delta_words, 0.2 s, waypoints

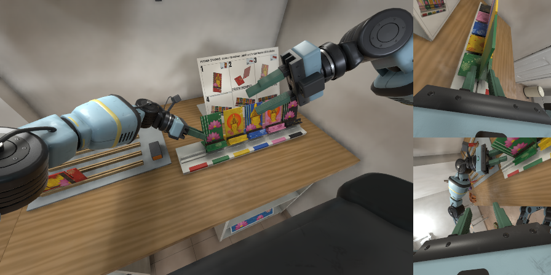R 112 195 294, -83 55 -6, 55 83 7, 48. L -21 414 400, 84 54 8, 34 -40 -85, 26. Base. Camera 512, 0 73 68, 100 0 0

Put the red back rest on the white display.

R right 0 tipaway 0 L left 23 up 27 near 2 tipaway 0 B500500500
